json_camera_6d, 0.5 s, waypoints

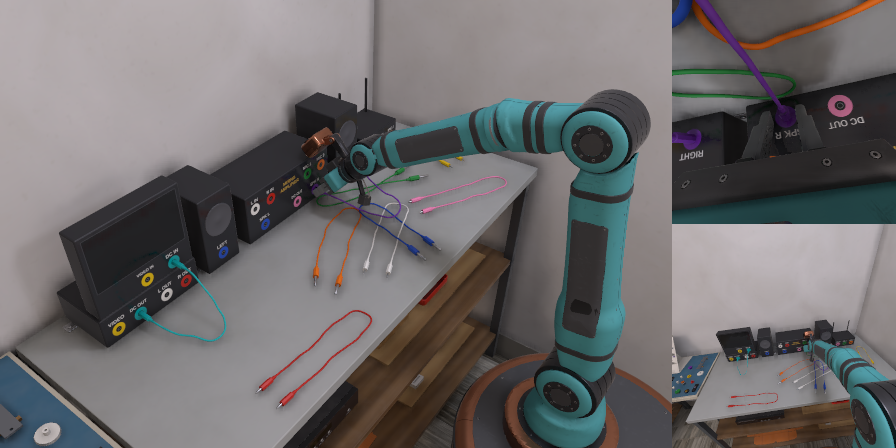R -36 -93 1645, -54 31 78, -61 48 -62, 29. Camera 955, -2 -80 -60
{"arm": {"position": [-0.036, -0.093, 1.645], "rotation": [0.571, 0.818, 0.070, -0.615, 0.483, -0.624], "gripper": 0.029}}

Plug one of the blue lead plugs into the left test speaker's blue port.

{"arm": {"position": [0.020, -0.105, 1.573], "rotation": [0.610, 0.789, -0.071, -0.655, 0.452, -0.606], "gripper": 0.029}}
